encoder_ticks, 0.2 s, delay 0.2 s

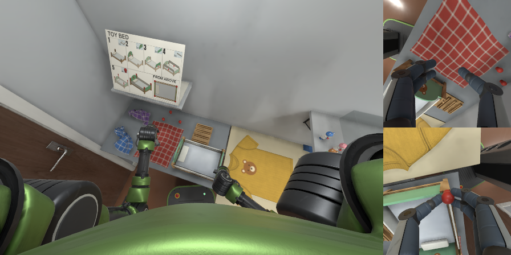R joints -46 -42 120 -37 -71 -96, 206 -168 123, -5 4 -100, -89 46 6, 12, tips 0 -16 143, 12 15 145, -12 13 145. L joints -5 -10 108 -13 -60 -160, 462 207 172, 0 0 -100, 98 21 0, 42, tips 0 30 145, 12 -29 147, -12 -29 147. Torso joints 777. Base. Camera 95 -4 1004, 47 -3 -88, -6 -100 0
1523,1573,3418,1627,1245,954,12,0,-16,143,12,15,145,-12,13,145,1990,1932,3282,1902,1362,228,42,0,30,145,12,-29,147,-12,-29,147,777,0,0,2048

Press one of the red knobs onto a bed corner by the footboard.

1527,1577,3400,1626,1258,959,0,0,17,123,12,-13,132,-12,-15,130,1990,1933,3283,1902,1360,228,42,0,30,145,12,-29,147,-12,-29,147,776,0,0,2048
